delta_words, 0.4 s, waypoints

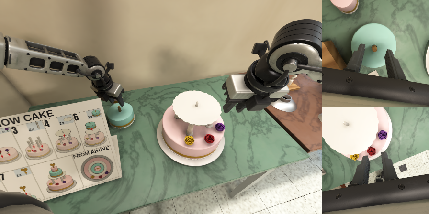R 199 300 285, -1 95 31, 100 0 4, 25. L -192 458 472, 11 96 26, 93 0 -38, 41. Base. Head 18 46. Camera 579, 0 72 69, 100 0 0

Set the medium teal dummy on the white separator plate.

R right 32 up 1 near 31 tipnear 1 cw 5 L right 1 down 32 away 1 close 13 B500500500 E500500
